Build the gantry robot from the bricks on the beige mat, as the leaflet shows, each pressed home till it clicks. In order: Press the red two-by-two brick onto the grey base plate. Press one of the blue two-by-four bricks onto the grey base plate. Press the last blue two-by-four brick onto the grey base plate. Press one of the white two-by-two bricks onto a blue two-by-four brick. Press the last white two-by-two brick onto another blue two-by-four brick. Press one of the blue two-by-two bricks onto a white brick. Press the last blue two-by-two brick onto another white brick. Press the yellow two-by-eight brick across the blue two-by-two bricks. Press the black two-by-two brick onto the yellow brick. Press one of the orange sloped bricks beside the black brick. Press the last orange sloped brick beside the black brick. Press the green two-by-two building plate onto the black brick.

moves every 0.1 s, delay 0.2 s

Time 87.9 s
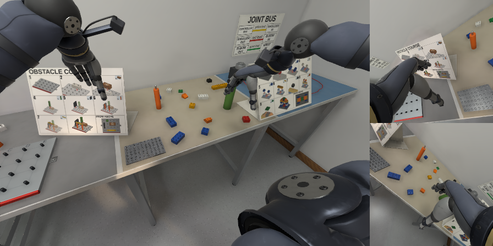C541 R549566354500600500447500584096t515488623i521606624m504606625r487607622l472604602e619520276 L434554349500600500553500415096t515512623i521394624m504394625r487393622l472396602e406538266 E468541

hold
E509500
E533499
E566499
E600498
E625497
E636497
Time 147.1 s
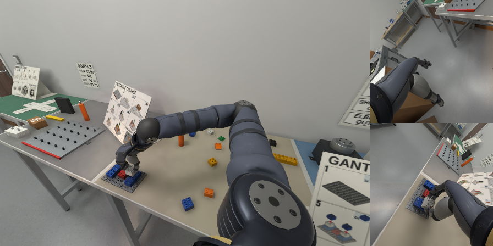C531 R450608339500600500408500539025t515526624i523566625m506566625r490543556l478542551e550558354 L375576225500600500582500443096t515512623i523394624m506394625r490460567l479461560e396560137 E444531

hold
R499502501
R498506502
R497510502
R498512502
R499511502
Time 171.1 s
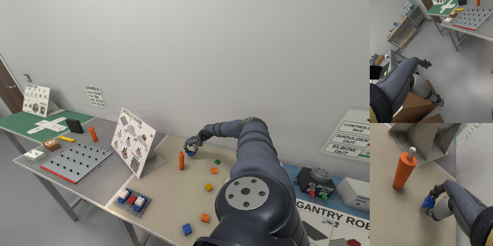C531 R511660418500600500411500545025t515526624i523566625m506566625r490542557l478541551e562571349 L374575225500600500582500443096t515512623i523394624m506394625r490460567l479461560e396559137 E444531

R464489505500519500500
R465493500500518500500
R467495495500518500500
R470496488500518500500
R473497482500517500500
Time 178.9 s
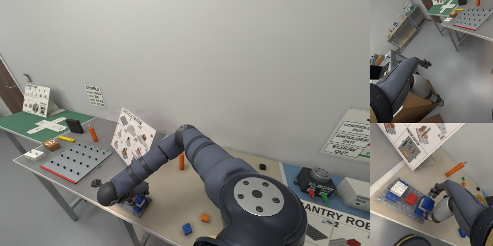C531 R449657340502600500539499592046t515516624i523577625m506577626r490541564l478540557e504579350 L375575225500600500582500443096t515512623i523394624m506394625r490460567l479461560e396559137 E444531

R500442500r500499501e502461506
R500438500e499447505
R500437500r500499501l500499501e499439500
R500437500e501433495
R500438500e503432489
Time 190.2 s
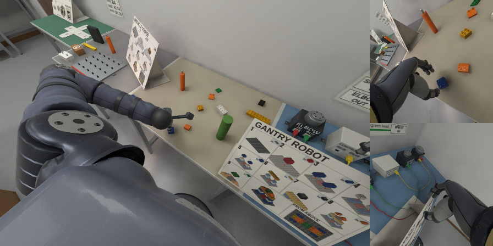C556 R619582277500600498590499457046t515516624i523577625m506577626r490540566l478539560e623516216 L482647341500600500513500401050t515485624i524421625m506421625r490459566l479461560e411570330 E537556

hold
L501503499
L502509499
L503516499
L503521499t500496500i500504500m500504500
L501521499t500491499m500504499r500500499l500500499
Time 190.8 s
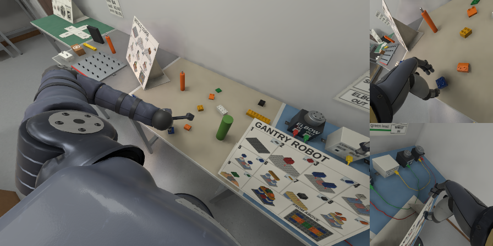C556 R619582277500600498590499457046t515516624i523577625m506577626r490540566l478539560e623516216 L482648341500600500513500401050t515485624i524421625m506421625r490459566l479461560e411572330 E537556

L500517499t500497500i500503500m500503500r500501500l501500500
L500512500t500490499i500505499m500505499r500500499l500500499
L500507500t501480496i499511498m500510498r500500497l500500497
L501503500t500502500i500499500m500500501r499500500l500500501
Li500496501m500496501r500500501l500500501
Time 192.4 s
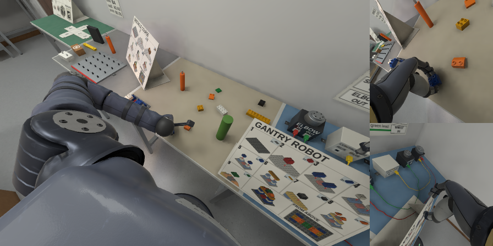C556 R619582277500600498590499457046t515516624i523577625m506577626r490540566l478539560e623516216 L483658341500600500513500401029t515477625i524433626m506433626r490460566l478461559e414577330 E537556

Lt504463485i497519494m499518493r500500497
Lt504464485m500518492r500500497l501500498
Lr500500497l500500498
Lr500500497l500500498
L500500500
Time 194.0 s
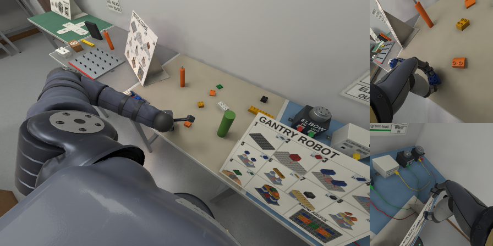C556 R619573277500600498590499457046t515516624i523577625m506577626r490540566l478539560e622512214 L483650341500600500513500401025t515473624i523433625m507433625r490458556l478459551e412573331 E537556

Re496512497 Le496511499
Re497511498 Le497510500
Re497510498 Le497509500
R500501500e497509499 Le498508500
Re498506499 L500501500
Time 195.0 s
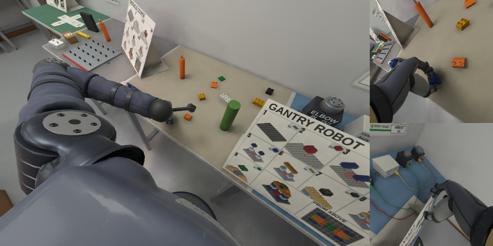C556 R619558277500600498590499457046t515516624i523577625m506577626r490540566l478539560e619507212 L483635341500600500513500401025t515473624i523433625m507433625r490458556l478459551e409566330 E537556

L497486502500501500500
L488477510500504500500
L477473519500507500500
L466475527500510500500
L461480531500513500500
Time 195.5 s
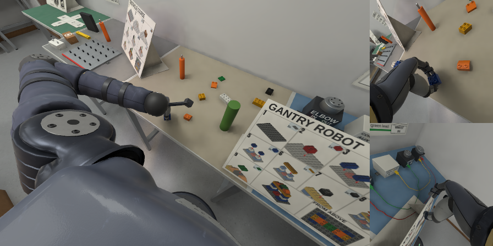C556 R619559277500600498590500457046t515516624i523577625m506577626r490540566l478539560e619507212 L479628344500600500509500400025t515473624i523433625m507433625r490458556l478459551e405562328 E537556

L459483534500515500500
L458485534500515500500
L458486534500515500500e481474461
L458487534500515499500e488480469
L458488535500515499500
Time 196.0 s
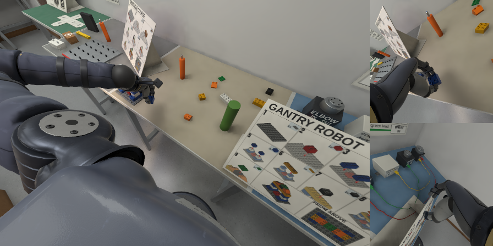C556 R619559277500600498590500457046t515516624i523577625m506577626r490540566l478539560e619507212 L457618363499600500482499402025t515473624i523433625m507433625r490458556l478459551e386539303 E537556

L457489535500515500500
L459491534500514500500
L461492533500514500500e501499501
L461495532501514500500e499513504
L461498532501514500500
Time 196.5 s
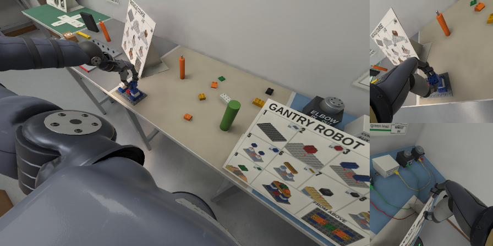C556 R619558277500600498590499457046t515516624i523577625m506577626r490540566l478539560e619507212 L437612379500600499459499409025t515473624i523433625m507433625r490458556l478459551e385532297 E537556

L464502530500513500500
L468507526500512500500
L479510518501509500500
L490511509
L496508502500502501500
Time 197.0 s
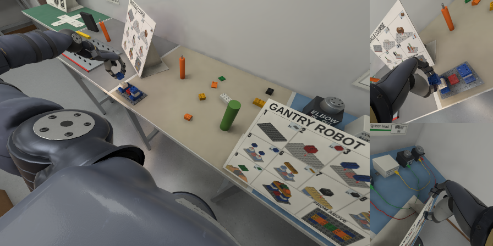C556 R619558277500600498590499457046t515516624i523577625m506577626r490540566l478539560e619507212 L418613395500600500440500420025t515473624i523433625m507433625r490458556l478459551e386541302 E537556

L499503500
hold
hold
hold
hold
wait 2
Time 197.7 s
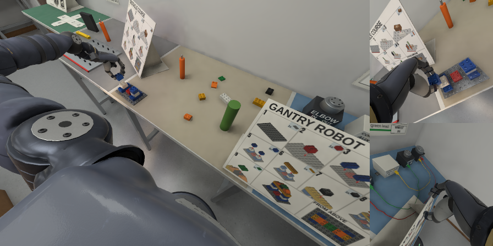C556 R619558277500600498590499457046t515516624i523577625m506577626r490540566l478539560e619507212 L416616396500600500438500422025t515473624i523433625m507433625r490458556l478459551e387544305 E537556

L502503499500500499500
L503506498500501499500
L504510497500502499500
L504512497500502499500
L503511498
L501508499500501499500
L500506500
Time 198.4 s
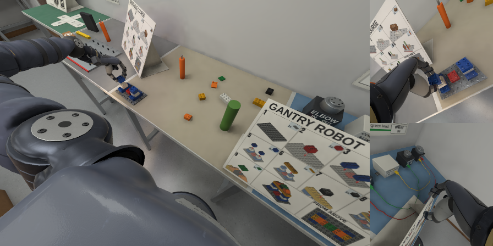C556 R619558277500600498590499457046t515516624i523577625m506577626r490540566l478539560e619507212 L418620395501600500436501423025t515473624i523433625m507433625r490458556l478459551e387544306 E537556

L500505500
L500505500
L500505500
L500507500
L500509500
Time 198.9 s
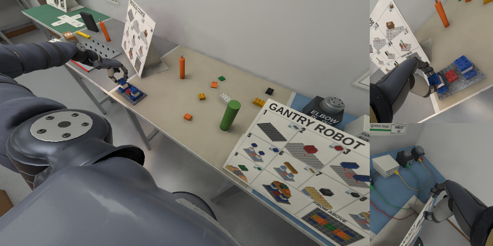C556 R619558277500600498590499457046t515516624i523577625m506577626r490540566l478539560e619507212 L418623395502600500435501424025t515473624i523433625m507433625r490458556l478459551e388545307 E537556

L500509500
hold
hold
L500504500t502481494i499509497m499509497
L500502500t500501500i500501500m500501500
L500501500t500501500i500499500m500499500
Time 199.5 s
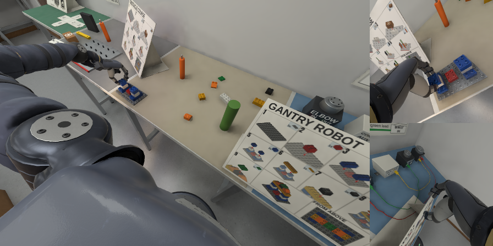C556 R619558277500600498590500457046t515516624i523577625m506577626r490540566l478539560e619507213 L418624396502600501436502424025t515473624i523433625m507433625r490458556l478459551e388546308 E537556

Lt500502500i500497500m500497500
L500500499t500502500i500496500m500496500
Lt500508500i500492500m500492500r500501502l500501501
Lt500509500i500493500m500492500r500503503l500502505
Lt500506500m500495500r500501506
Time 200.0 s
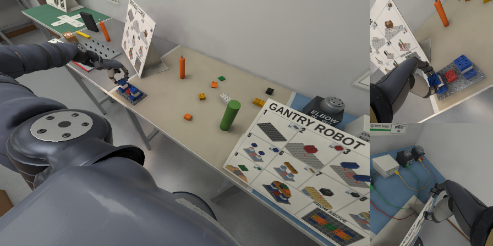C556 R619558277500600498590499457046t515516624i523577625m506577626r490540566l478539560e619507212 L418624395502600500435501424032t515477624i523430625m506430625r490458556l478459551e388545307 E537556

Lt500502500r500501504
L500499500r500500503l501500502
L501493500r500500502l501500502
L505486499t500501500i500498500m500498500r500500502
L521482496r500500502l500500502
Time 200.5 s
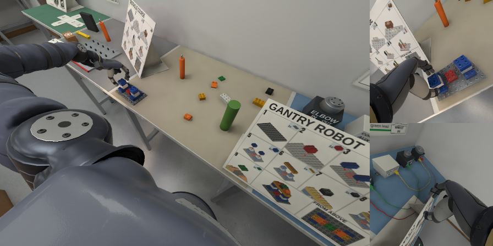C556 R619558277500600498590499457046t515516624i523577625m506577626r490540566l478539560e619507212 L418624395502600500435501424047t515484624i523423625m506423625r490460562l478461556e388545307 E537556

L540482493r500500502l500500502
L554489491500499501500t500501500r500500502
L561496490
L565501489
L565502489
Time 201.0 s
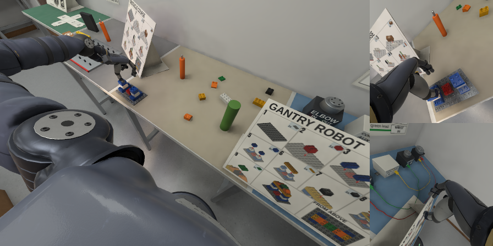C556 R619558277500600498590499457046t515516624i523577625m506577626r490540566l478539560e619507212 L433616393501600500436501423049t515485624i523421625m506421625r490460565l478461559e388543306 E537556

L565503490
L564503490500499500500
L564503489
L565503489
L565503489
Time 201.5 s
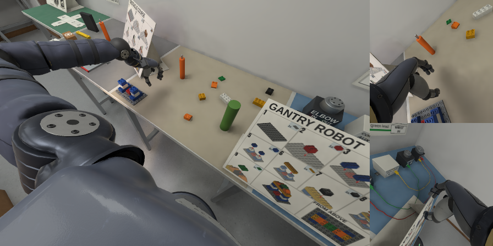C556 R619558277500600498590499457046t515516624i523577625m506577626r490540566l478539560e619507212 L467617387501600500436500423050t515486624i523421625m506421625r490460566l478461559e394549317 E537556

L564503490500499500500t500499500e536524531
L564503489t500494500i500502500m500502500
L565502489t500498500
L565503489t500493499i500503500m500503500
L564503489t500501500i501500500m500500501
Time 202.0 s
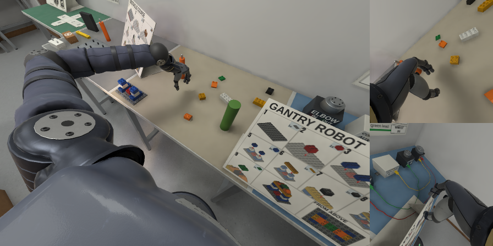C556 R619558277500600498590499457046t515516624i523577625m506577626r490540566l478539560e619507212 L501619381501600499437500422048t515484624i523421625m506421625r490460566l478461559e411561333 E537556

L564503489501499500500t500502500m500499500
L564503489i500499500m500499500
L564504488e561511511
L564503488
L564502489500500500500
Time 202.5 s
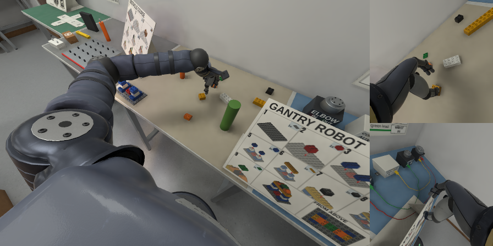C556 R619558277500600498590499457046t515516624i523577625m506577626r490540566l478539560e619507212 L536620376501600500438500422046t515483624i524423625m506422625r490460566l478461559e440573344 E537556

L564503489
L564503489501499500500
L564503488501499500500e565500487
L564503488e565494483
L562503489
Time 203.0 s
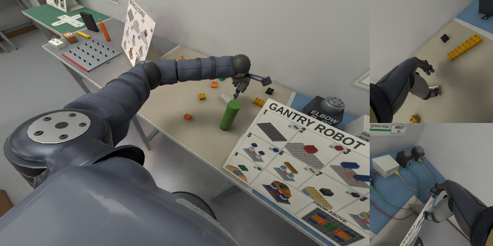C556 R619558277500600498590499457046t515516624i523577625m506577626r490540566l478539560e619507212 L570622370500600499438499422046t515484624i524423625m506422625r490460566l478461559e474577344 E537556

L554502491
L545502493t500502500i500498500m500498500
L531502495
L518501497
L508500500
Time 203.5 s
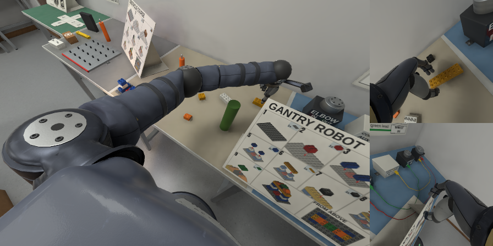C556 R619558277500600498590499457046t515516624i523577625m506577626r490540566l478539560e619507212 L600624365499600499438499421047t515484624i524422625m506422625r490460566l478461559e505573332 E537556

hold
L500500501500500500500
hold
hold
L498506500
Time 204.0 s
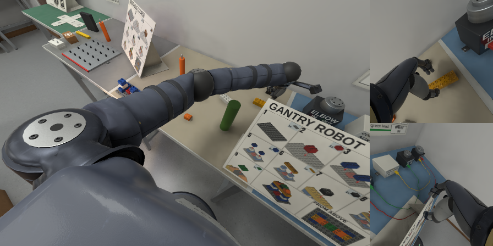C556 R619558277500600498590499457046t515516624i523577625m506577626r490540566l478539560e619507212 L605624364500600500438500421050t515485624i524421625m506421625r490460566l478461559e511572327 E537556

L497514500t500496500i500504500m500504500
L498522500t501494500i500502500m500502500
L499524499t501482497i499508499m500508498r500499498l501500498
L499519499t500496500i500502500m500502500r500499500l501500500
L499511500501500499500t501487497i499508499m500508498r500500498l500500499
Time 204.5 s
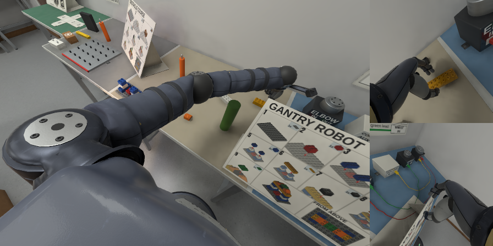C556 R619558277500600498590499457046t515516624i523577625m506577626r490540566l478539560e619507212 L605629364500600500438500421044t515483624i524423625m506423625r490460566l478461559e511575327 E537556

L500505500t499508501i501498500m500498501r500500502l500500501
Lm500498501l500500501
L500501500t499510502i501496501
Lt500498501i500503501m500503501
Lm500505500
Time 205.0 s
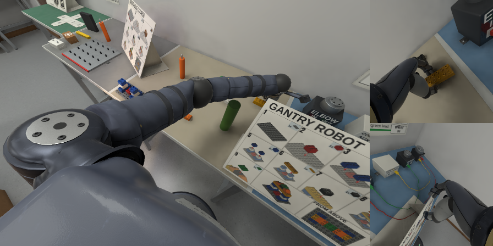C556 R619558277500600498590499457046t515516624i523577625m506577626r490540566l478539560e619507212 L605635364500600500438501421036t515477624i524426625m506426625r490460566l479461559e511577325 E537556

Lt500493500i500506500m500505500
Lt500494500i500506500m500506500
Lt500495500i500506500m500505500
Lt500498499i500502499m500501499
Lt501484495i499507498m499506497r500500498l500500499
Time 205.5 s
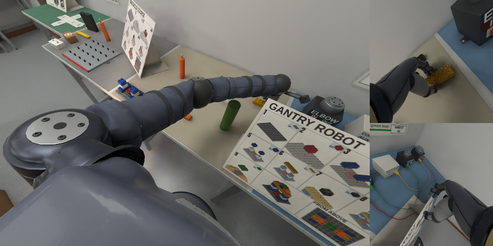C556 R619558277500600498590499457046t515516624i523577625m506577626r490540566l478539560e619507212 L605635364500600500438501421030t515475625i524430626m506431626r490459566l479461560e511578325 E537556

Lt503470489i498513495m499512494r500500497l500500497
Lt505462484i497518494m499518493l501500497
Lt505464485i498519494r500500497
Li498519494r500500497l501499498
Ll500500498
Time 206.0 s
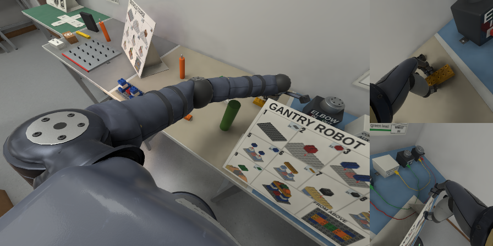C556 R619558277500600498590499457046t515516624i523577625m506577626r490540566l478539560e619507212 L605635364500600500438501421026t515473624i523432625m506432625r490460564l479461557e511578325 E537556

Lr500500497l500500498
L499498500l500500498
L498492500r500500497l500499498
L494485501
L479479504e474494522
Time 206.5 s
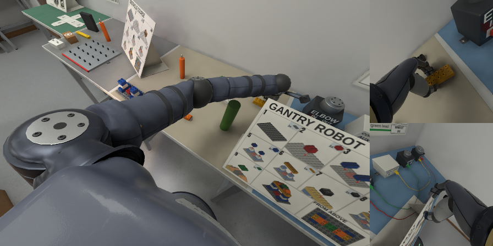C556 R619558277500600498590500457046t515516624i523577625m506577626r490540566l478539560e619507212 L605635364500600500438501421025t515473624i524432625m506432625r490460560l479460554e511578325 E537556

L461477506r500499498l500499498
L445482508
L436488509
L433493510r499499499l500499499e433500524
L434494509
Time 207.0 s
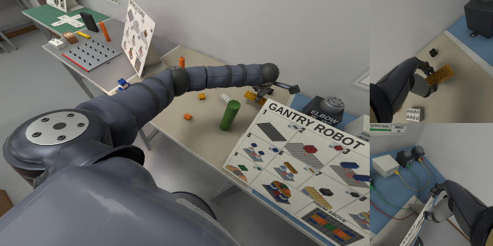C556 R619558277500600498590500457046t515516624i523577625m506577626r490540566l478539560e619507212 L587625366501600501438501421025t515472624i524432625m506432625r491459557l478459551e494577337 E537556

L434495508499501501500
L433495509
L432495510
L433495509e435488496
L433495509e437483492
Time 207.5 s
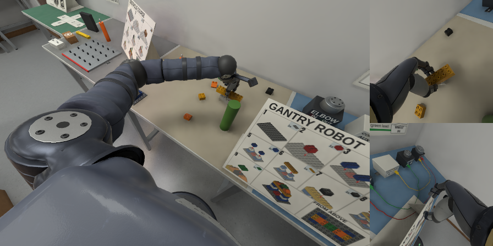C556 R619558277500600498590500457046t515516624i523577625m506577626r490540566l478539560e619507212 L552622371501600501438501422025t515472624i524432625m506432625r490458556l478458551e459576345 E537556

L433495509
L434495509
L434494509
L434494509
L434495509
